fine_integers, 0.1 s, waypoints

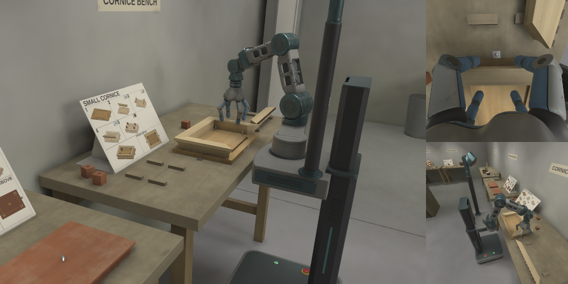R 409 -285 89, 0 0 -100, -70 72 0, 99, tips 0 -59 158, 59 0 157, 0 59 158, -59 0 157. Base. Camera -207 1495 642, 35 -87 -34, -92 -39 5
40945,-28520,8948,-11791,29110,9,9879,0,-5874,15765,5881,0,15728,0,5905,15752,-5906,0,15720,0,0,0

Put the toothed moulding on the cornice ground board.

38713,-34603,12125,-5914,30847,85,10314,0,-6100,15704,6156,0,15726,0,6094,15751,-6095,0,15719,3,0,4
